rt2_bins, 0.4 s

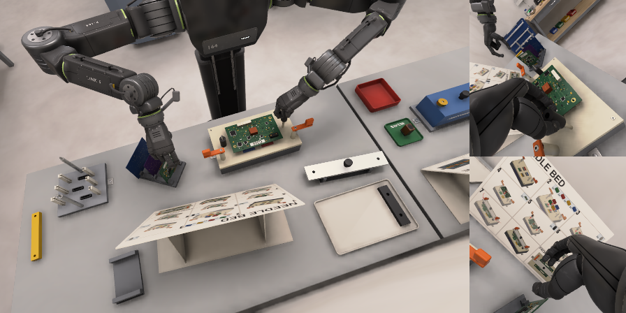R 468 -280 191, 0 0 -100, 100 0 0, 36, tips 13 15 105, 20 64 105, 6 64 105, -9 34 55, -18 33 50. L 399 97 135, -2 -1 -100, 0 100 -1, 14, tips 12 -24 104, 20 -49 106, 5 -52 105, -8 -36 47, -18 -35 43. Base. Camera 841 -171 794, -46 8 -89, 30 95 -7

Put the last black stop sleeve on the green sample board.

0 128 128 128 128 128 128 141 128 128 128 128 128 128 128 128 128 128 128 128 128 128 128 129 129 102 128 128 128 254 128 128 128 128 128 128 128 128 128 128 128 128 128 128 128 128 128 128
